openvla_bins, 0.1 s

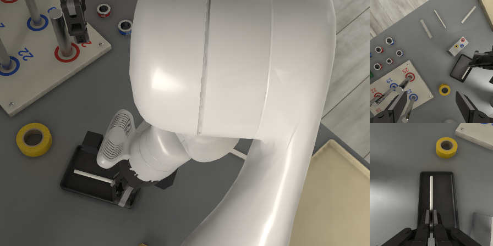R -109 98 858, -41 34 85, 28 -84 47, 5. L -166 -171 780, 0 49 87, 19 86 -48, 85. Camera 855, 2 -48 -88

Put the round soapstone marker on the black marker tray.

128 129 131 128 128 128 0 128 128 128 128 128 128 255
